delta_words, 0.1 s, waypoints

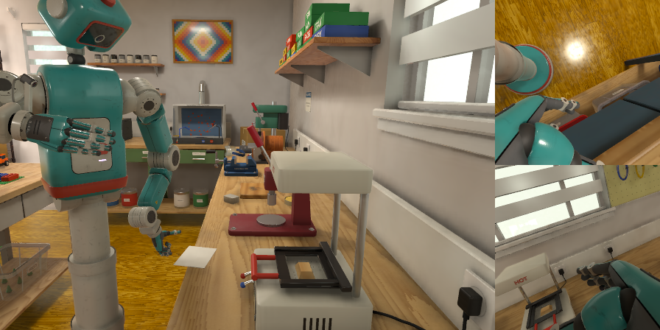R -233 62 515, 66 31 69, 73 -4 -68, 63, tips 10 -8 81, 14 69 82, 3 70 83, -8 70 80, -19 69 68. L -228 455 971, 72 35 59, 44 -90 0, 63, tips 10 8 81, 16 -68 82, 5 -70 83, -6 -26 44, -14 -26 40. Camera 459, 0 20 98, 100 -1 0

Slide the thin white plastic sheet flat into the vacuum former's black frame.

R right 0 tipaway 0 L right 18 up 4 near 14 tipnear 3 cw 28 tipright 11t500500500i500499500m500500500r500500501l500500500
